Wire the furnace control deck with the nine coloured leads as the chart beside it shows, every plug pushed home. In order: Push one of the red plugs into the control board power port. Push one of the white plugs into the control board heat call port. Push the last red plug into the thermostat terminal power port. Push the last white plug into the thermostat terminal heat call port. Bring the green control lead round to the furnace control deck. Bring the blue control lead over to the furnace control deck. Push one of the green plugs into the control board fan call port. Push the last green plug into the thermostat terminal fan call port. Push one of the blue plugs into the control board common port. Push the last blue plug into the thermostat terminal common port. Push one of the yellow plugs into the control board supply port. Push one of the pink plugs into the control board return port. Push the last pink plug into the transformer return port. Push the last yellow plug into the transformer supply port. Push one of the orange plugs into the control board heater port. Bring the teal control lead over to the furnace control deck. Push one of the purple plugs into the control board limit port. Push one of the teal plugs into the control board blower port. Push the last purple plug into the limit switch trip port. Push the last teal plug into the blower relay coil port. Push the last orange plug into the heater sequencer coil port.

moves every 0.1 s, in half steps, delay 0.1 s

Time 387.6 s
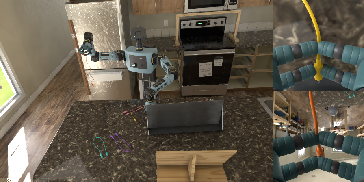C532 R365660676485558420598500482000t519496608i519505608m481504605r481494605e370695757 L513768589501600507599498516000t519504606i519494606m481490607r481510607e564702638

L666466491510510494500
L666466491510510494500
L666468495508510494500
L664472503500512498500
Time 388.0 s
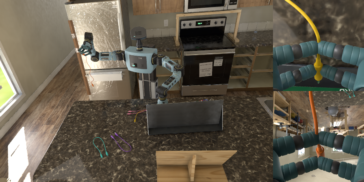C532 R365660676485558420598500482000t519496608i519505608m481504605r481494605e370695756 L539762587504599512599495511000t519504606i519494606m481490607r481510607e578699643

L660478511494514502500
L644490507486512506500
L622504497484512508500
L589518476484508508500
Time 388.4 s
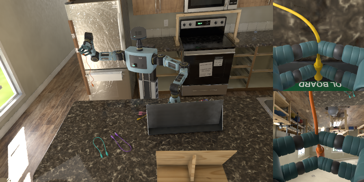C532 R365660676485558420598500482000t519496608i519505608m481504605r481494605e370695756 L563760587503600507600497504000t519504606i519494606m481490607r481510607e591698652

L555528457488506506500
L529530455m500518484
L513524462
L504514476
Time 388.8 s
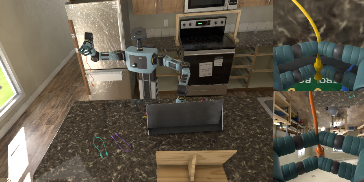C532 R365660676485558420598500482000t519496608i519505608m481504605r481494605e370695756 L572764581499600502600501501000t519504606i519494606m481490607r481510607e593699654

Le488494488
hold
hold
hold
